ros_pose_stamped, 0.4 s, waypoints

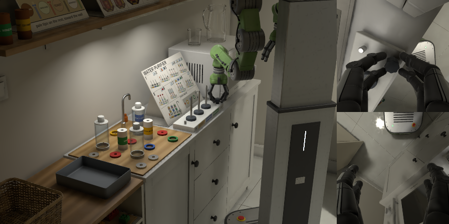R 366 -130 1066, 0 0 -100, 0 100 0, 126, tips 18 -74 147, 18 74 147, -18 74 147, -18 -74 147. L 390 186 855, 0 0 -100, -33 -94 0, 23, tips 19 20 147, 18 -20 147, -18 -20 147, -18 20 147. Base. Camera -1830 1071 1749, 89 -25 -38, -27 -96 -1
right_pose: {position: {x: 0.3661, y: -0.1300, z: 1.0662}, orientation: {x: 0.000, y: -1.000, z: 0.000, w: 0.001}}
right_gripper: {position: 0.1261}
right_thumb: {thumb_x: 0.0184, thumb_y: -0.0738, thumb_z: 0.1467}
right_index: {index_x: 0.0184, index_y: 0.0736, index_z: 0.1467}
right_middle: {middle_x: -0.0184, middle_y: 0.0736, middle_z: 0.1467}
right_ring: {ring_x: -0.0184, ring_y: -0.0736, ring_z: 0.1467}
left_pose: {position: {x: 0.3895, y: 0.1863, z: 0.8550}, orientation: {x: 0.986, y: -0.167, z: 0.000, w: 0.002}}
left_gripper: {position: 0.0234}
left_thumb: {thumb_x: 0.0186, thumb_y: 0.0196, thumb_z: 0.1467}
left_index: {index_x: 0.0184, index_y: -0.0197, index_z: 0.1466}
left_middle: {middle_x: -0.0184, middle_y: -0.0201, middle_z: 0.1468}
left_ring: {ring_x: -0.0184, ring_y: 0.0196, ring_z: 0.1466}
base: {forward: 0.0000, left: 0.0000, turn_left: 0.000}

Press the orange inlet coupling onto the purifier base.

right_pose: {position: {x: 0.3660, y: -0.1303, z: 1.0662}, orientation: {x: 0.000, y: -1.000, z: 0.000, w: 0.000}}
left_pose: {position: {x: 0.3919, y: 0.1860, z: 0.8850}, orientation: {x: 0.988, y: -0.157, z: 0.000, w: 0.002}}
left_gripper: {position: 0.0286}
left_thumb: {thumb_x: 0.0187, thumb_y: 0.0231, thumb_z: 0.1468}
left_index: {index_x: 0.0184, index_y: -0.0227, index_z: 0.1466}
left_middle: {middle_x: -0.0184, middle_y: -0.0231, middle_z: 0.1468}
left_ring: {ring_x: -0.0184, ring_y: 0.0231, ring_z: 0.1466}
